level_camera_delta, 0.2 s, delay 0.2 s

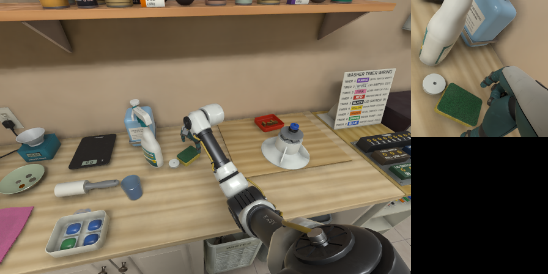R -63 545 591, 0 100 0, -70 0 71, 59, tips 15 -3 124, 15 97 125, 7 44 74, -10 40 66, -22 39 60. Base. Head -35 40. Camera 1537, 0 65 76, 100 0 0

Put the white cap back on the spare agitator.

R486534509501492501501t500500500i500499500m500500500r500501499l500500500 B500500500
